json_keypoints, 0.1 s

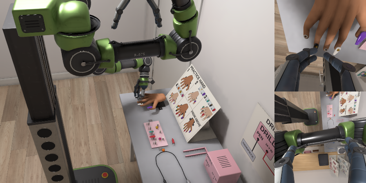R 277 -197 1628, 0 0 -100, 100 0 0, 126, tips 0 -75 146, 12 74 147, -12 74 147. L 418 286 866, -27 -3 -96, 12 -99 0, 16, tips 0 17 146, 12 -15 146, -12 -16 147. Base. Camera 88 -982 2021, 19 74 -65, 98 -22 3
{"right": {"points": [277.3, -197.1, 1747.9, 203.9, -197.2, 1628.1, 350.0, -197.2, 1627.7], "thumb": [0.0, -74.8, 145.6], "index": [11.5, 73.6, 146.7], "middle": [-11.5, 73.6, 146.7]}, "left": {"points": [449.8, 289.8, 981.9, 419.7, 268.6, 866.4, 415.3, 304.0, 866.5], "thumb": [0.0, 17.2, 145.6], "index": [11.5, -15.5, 145.8], "middle": [-11.5, -15.8, 146.6]}, "base": [0.0, 0.0, 0.000]}

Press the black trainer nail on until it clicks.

{"right": {"points": [276.2, -197.3, 1748.0, 202.8, -197.4, 1628.3, 348.9, -197.4, 1627.8]}, "left": {"points": [449.0, 289.6, 972.4, 418.8, 267.6, 856.9, 414.3, 303.8, 857.0], "thumb": [0.0, 17.1, 145.7], "index": [11.5, -15.3, 146.4], "middle": [-11.5, -15.0, 146.5]}, "base": [0.1, -0.1, 0.000]}
